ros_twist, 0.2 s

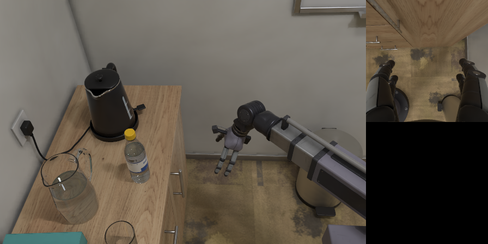R 476 516 629, 0 38 -93, 100 0 0, 126, tips 19 -74 147, 18 74 147, -18 74 146, -18 -75 146. Camera -369 512 1693, 69 11 -72, 9 -99 -7

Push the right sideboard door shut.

finished: true
